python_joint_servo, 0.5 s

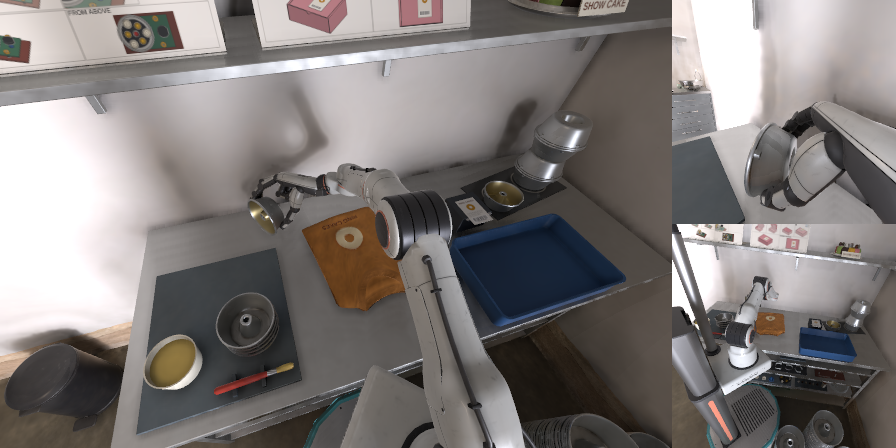R joints -39 61 65 -77 -72 119, 473 661 973, -53 43 -73, 23 90 36, 108, tips 21 2 177, 34 134 178, 9 127 178, -14 60 79, -31 60 72. Torso joints 583. Base. Head 26 50. Camera 11 193 1645, 58 28 -77, 44 -90 0
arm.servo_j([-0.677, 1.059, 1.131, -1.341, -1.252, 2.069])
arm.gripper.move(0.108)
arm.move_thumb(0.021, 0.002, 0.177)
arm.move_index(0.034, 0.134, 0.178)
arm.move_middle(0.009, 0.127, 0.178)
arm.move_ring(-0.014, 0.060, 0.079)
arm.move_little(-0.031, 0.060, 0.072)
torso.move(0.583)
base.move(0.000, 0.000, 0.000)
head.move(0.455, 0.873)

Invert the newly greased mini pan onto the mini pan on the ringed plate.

arm.servo_j([-0.665, 1.006, 1.097, -1.477, -1.268, 1.657])
arm.gripper.move(0.093)
arm.move_thumb(0.023, 0.034, 0.176)
arm.move_index(0.033, 0.119, 0.179)
arm.move_middle(0.009, 0.110, 0.176)
